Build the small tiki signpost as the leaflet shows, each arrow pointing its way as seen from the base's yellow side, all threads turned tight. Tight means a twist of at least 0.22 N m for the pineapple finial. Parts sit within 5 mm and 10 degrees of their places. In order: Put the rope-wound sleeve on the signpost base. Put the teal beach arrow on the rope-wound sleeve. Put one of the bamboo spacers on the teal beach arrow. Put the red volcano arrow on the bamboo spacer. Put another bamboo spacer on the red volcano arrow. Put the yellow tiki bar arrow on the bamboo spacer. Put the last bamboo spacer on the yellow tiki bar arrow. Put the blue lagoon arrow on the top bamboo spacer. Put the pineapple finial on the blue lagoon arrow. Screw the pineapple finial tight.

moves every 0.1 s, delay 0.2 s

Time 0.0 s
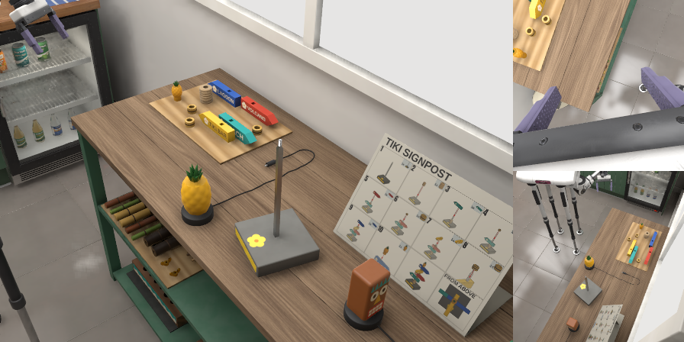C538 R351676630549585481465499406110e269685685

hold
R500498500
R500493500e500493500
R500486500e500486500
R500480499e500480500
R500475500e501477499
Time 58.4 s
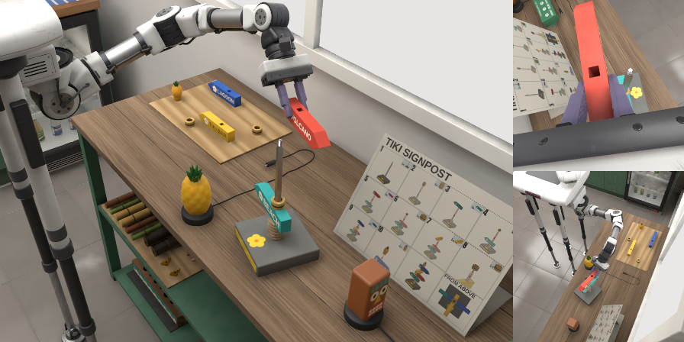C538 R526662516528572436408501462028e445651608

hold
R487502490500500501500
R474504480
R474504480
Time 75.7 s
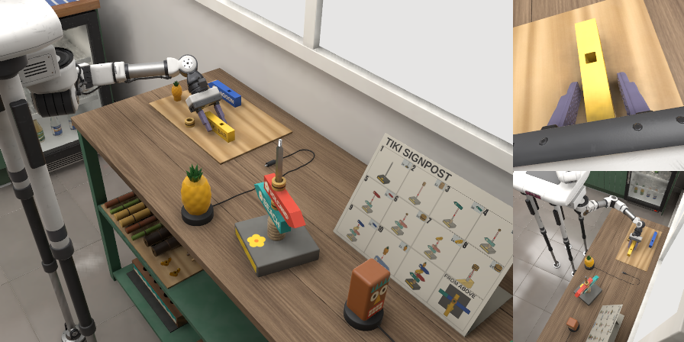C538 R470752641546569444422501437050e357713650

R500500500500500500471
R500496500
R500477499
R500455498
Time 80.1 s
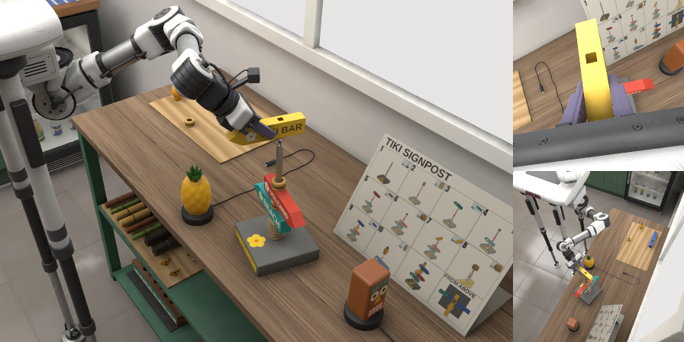C538 R511667504568569526536499407028e450639576

R500524500
R500531500
R500538500
R501546501
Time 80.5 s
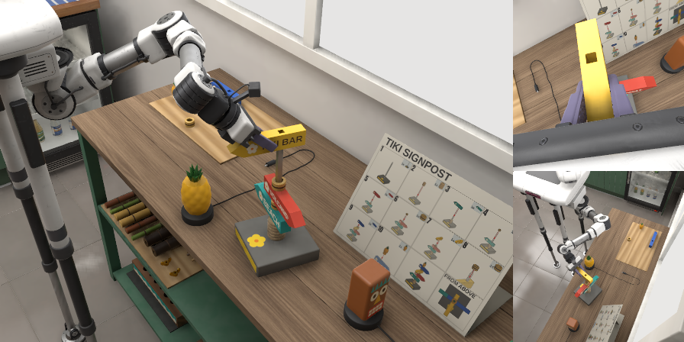C538 R511675504568569525536499407028e451642576

R501547501
R501538501
R501525501
R501512501
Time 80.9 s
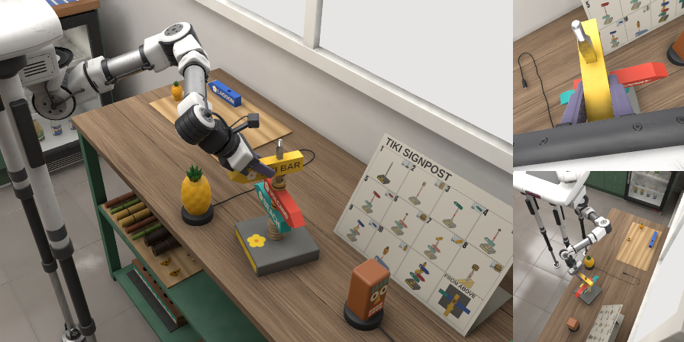C538 R511694504568569526536499407028e455650577

hold
R501502501
hold
R501502501500500501522
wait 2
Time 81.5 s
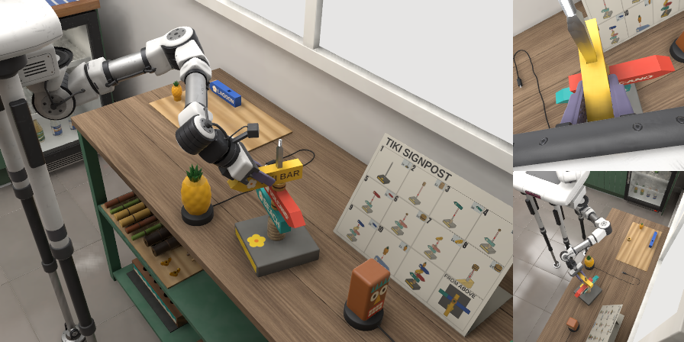C538 R511699504568569526536499407028e456653577

hold
hold
hold
R497497499
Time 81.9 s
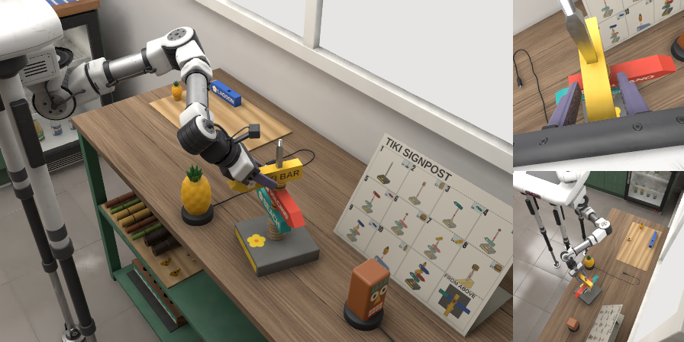C538 R512699505567569526536499407050e456653578

R482485493
R466473490
R461472503501495499500
R464480523501489500500
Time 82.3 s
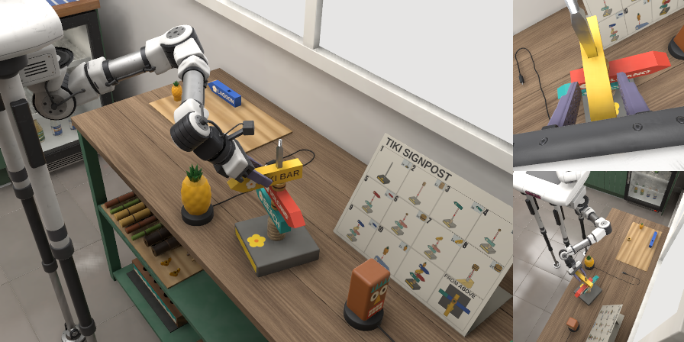C538 R506695503567569526536499407050e455651577

R472490541500485500500
R480497552500483500505e494500530
R483500556500482501500e491498533
R483501557500482501500e483484533
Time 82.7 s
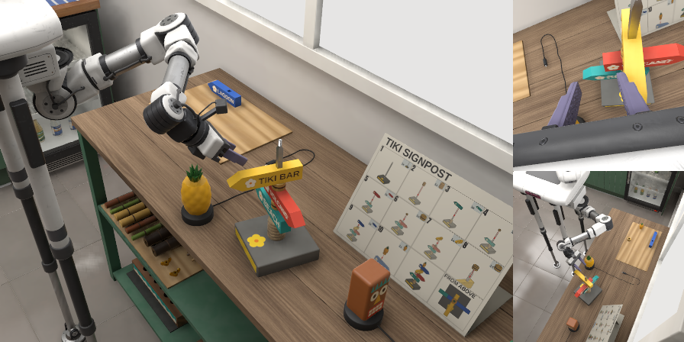C538 R492688514563569536551499414050e452645581

R482501557501481500500e480482534
R481501556501481500500
R482503556500482501500
R482506556500482501500
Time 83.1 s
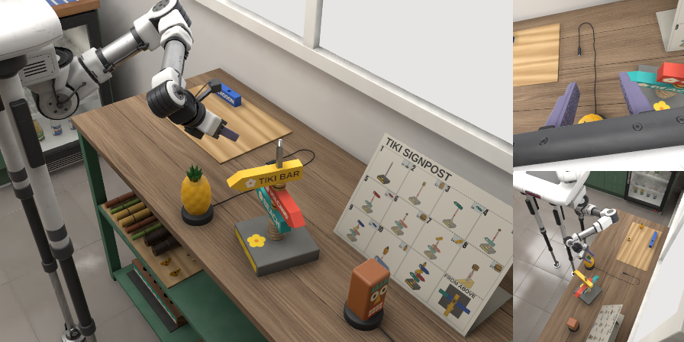C538 R484688539551569552572499430055e446641596

R481509555500481500500
R481511554500481500500
R482514553500482501500e475496530
R483517552500482501500
